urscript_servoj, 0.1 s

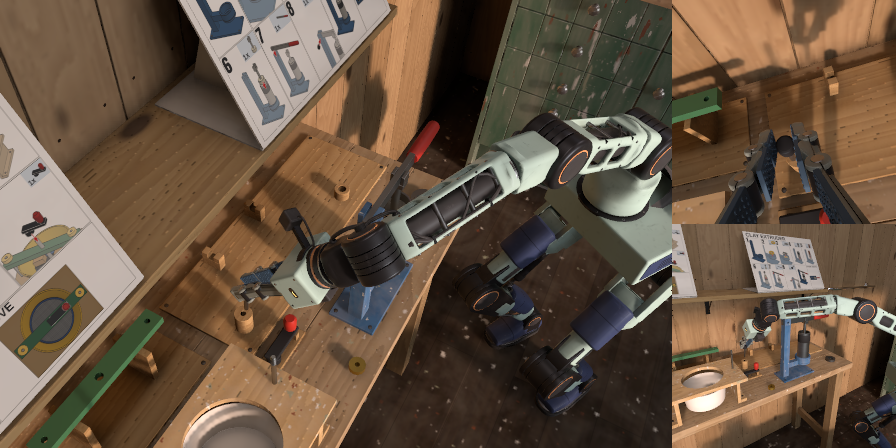R joints -7 60 1 36 -44 66 -103, 824 -74 134, 43 -56 -71, -83 -55 -6, 18. Torso joints 190. Base. Camera 1025 488 999, -35 -54 -77, -87 49 5
servoj([-0.1177, 1.0392, 0.0207, 0.6241, -0.7596, 1.1440, -1.7961])
rq_move(221)
set_torso([0.190])
set_base([0.000, 0.000, 0.0000])

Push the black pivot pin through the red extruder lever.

servoj([-0.1774, 0.9135, -0.0289, 0.7940, -0.7380, 1.1363, -1.4433])
rq_move(255)
set_base([0.000, 0.000, 0.0001])
